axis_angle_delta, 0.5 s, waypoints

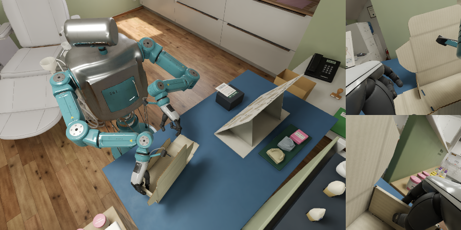R 681 -169 44, 36 -6 -93, 35 -91 20, 0, tips 18 39 123, 19 58 125, 7 45 62. L 544 65 113, 31 -38 -87, -91 -40 -15, 41, tips 15 -9 117, 16 -85 118, 6 -44 74. Base. Camera 1011 -197 898, -54 33 -77, 58 81 -6

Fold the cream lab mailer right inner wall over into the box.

right position: 0.0 0.0 -0.5; rotation: -0.65 -0.64 -0.41 0.2; gripper: 1.2; thumb: -0.2 -1.4 0.1; index: -0.5 1.1 0.0; middle: 0.0 -0.1 0.4
left position: 0.1 0.0 -0.1; rotation: -0.43 -0.14 -0.89 0.7; gripper: 4.1; thumb: 0.0 0.0 0.0; index: 0.0 0.0 0.0; middle: 0.0 0.0 0.0
base: 0.0 0.0 0.0
